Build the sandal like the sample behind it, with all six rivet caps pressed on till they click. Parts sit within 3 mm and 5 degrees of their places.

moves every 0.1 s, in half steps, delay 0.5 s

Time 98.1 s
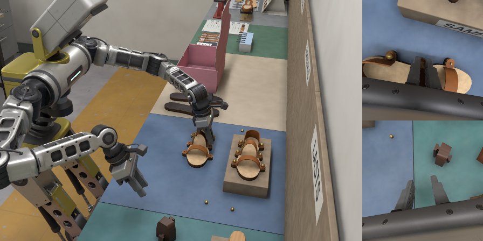C532 R478710490550587498495500400033e389663453 L536733588529595493478500402011e479680652

L500508500
hold
hold
L500492500
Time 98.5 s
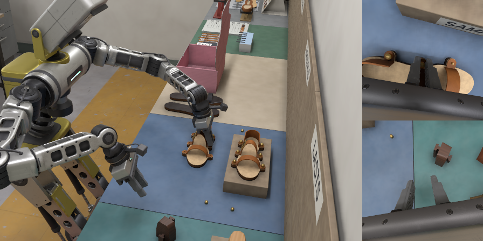C532 R478710490550587498495500400033e389663453 L536735588529595493477500403011e479681652

L502478499
L504478499
L501494497
L502502499
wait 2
L500504500
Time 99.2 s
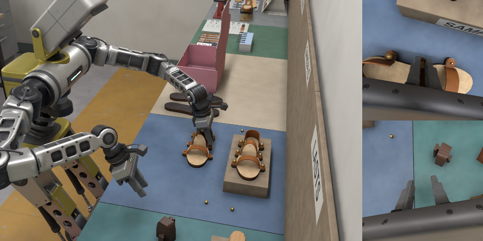C532 R478710490550587498495500400033e389663453 L536733588529595493477500403011e479680652

L498508501
L498510501500498500500
L498510501
L500508500
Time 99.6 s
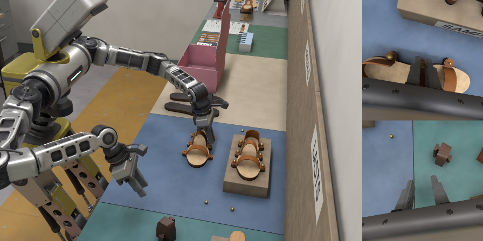C532 R478710490550587498495500400033e389663453 L536732588529595493477500403011e480679652

L500508500
L500506500
L500506500
L500506500
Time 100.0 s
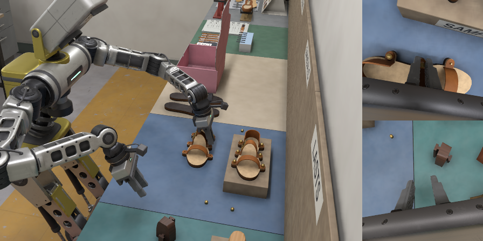C532 R478710490550587498495500400033e389663453 L536734588529595493478500402011e479680652

L500506500
hold
hold
L500500500500500500510
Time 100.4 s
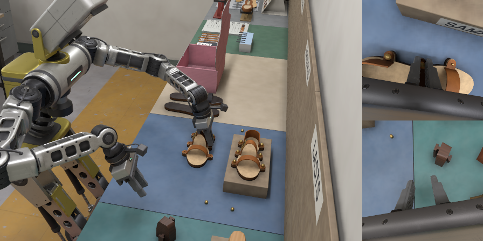C532 R478710490550587498495500400033e389663453 L536735588529595493478499402011e479681652

L500500500500500500508
hold
hold
hold
L500492500501500502500
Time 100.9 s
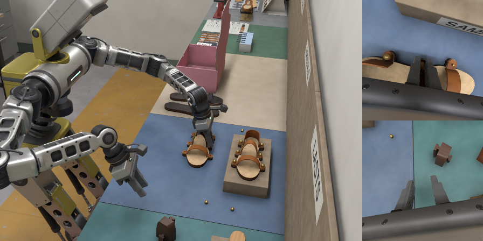C532 R478710490550587498495500400033e389663453 L536736588529595493478500402011e479681651

L498484501502500506500
L497484499503500508500
L497490499503500508500
L500496500502500506500
hold
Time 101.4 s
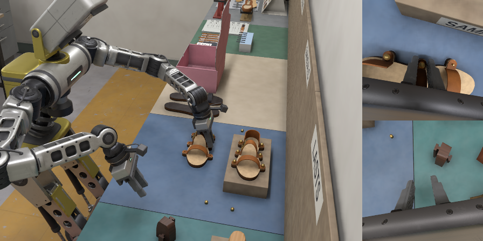C532 R478710490550587498495500400033e389663453 L536736588529595493478500402019e479681651

L500500500
L500500500500500500481
hold
hold
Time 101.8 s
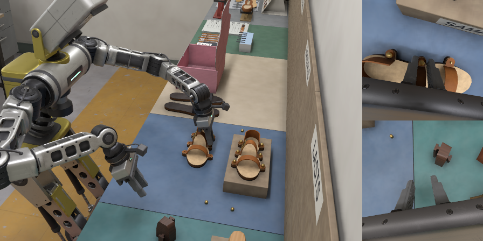C532 R478710490550587498495500400033e389663453 L536733588524597495478500402019e480679650

hold
L500502500
L500508500
L500514500
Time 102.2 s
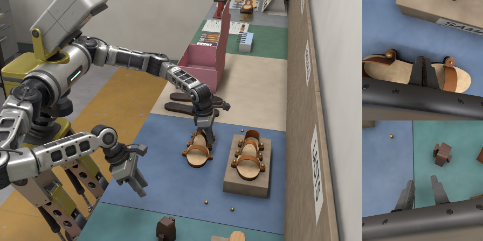C532 R478710490550587498495500400033e389663453 L536733588524597495478500402000e480679649

L500520500
L501528502
L499534503
L499538503
L499538503
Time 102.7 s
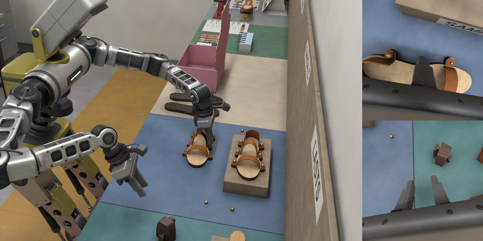C532 R478710490550587498495500400033e389663453 L536734588524597495478500402000e480679649

hold
hold
L499518503
L501496502
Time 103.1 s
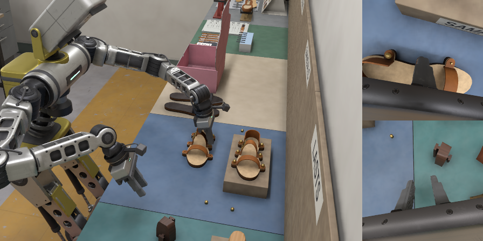C532 R477710490550587498495500400033e389663453 L536734588525597494478500402000e480680649

L507472508500500500500
L518448517498500494533
L537446534497500491500
L555456551496500489500
L568470566496500489500
L572486571498500488500
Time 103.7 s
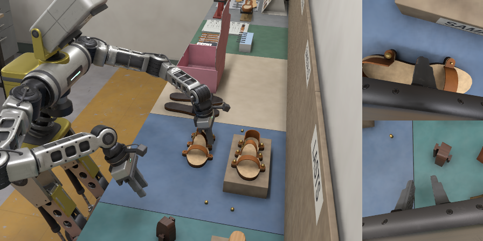C532 R478710489550587498495500400033e389663453 L536734588524597495478500402000e480680649

L574500570498500488500
L574508570498500488500
L568520566498500488500
L562530559498500488500
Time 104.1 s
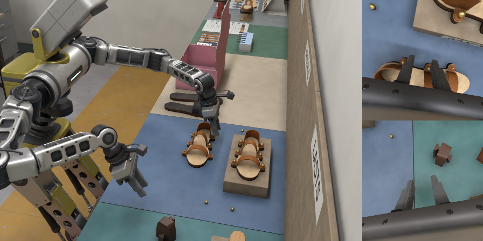C532 R478710490550587498495500400033e389663453 L543724595530595493478500402033e480675654

L549538545499500490500
L534542531497500491500
L518538517
L509530508501500496500
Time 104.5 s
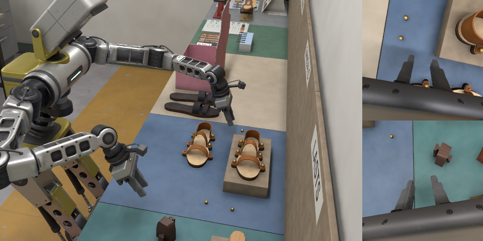C532 R478710490550587498495500400033e389663453 L559723610537592491478500402033e480674657

L504518499
hold
L500500500
hold
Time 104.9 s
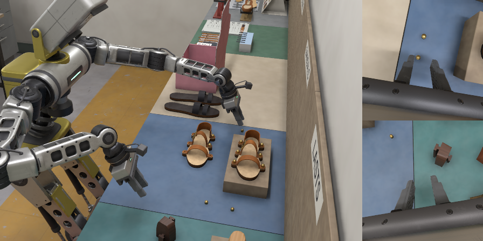C532 R478710490550587498495500400033e389663453 L569729620543590490478500402033e480676655

hold
hold
L500510500
L503520501497500499500
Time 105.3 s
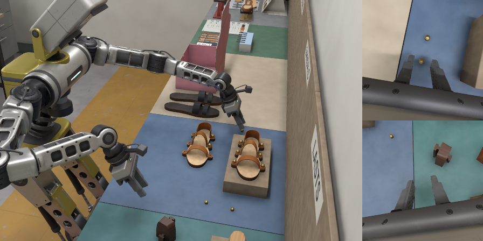C532 R478710490550587498495500400033e389663453 L571734621546588490478500402033e479678654

L503524501
L500522500
L499516498
L500510500
L500504500
hold
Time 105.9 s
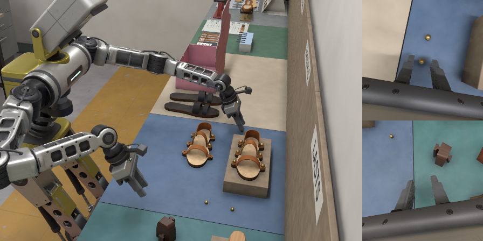C532 R478710490550587498495500400033e389663453 L571736621546588489478500402033e479679653

L500500500500500500467
hold
hold
hold
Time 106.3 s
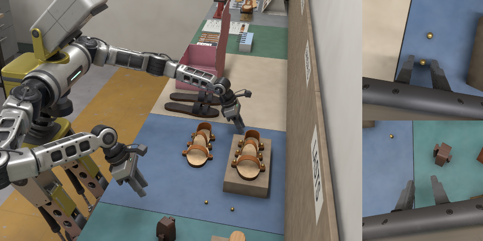C532 R478710490550587498495500400033e389663453 L571740622546588489478499402033e479681652

hold
hold
L497480499
L494458496
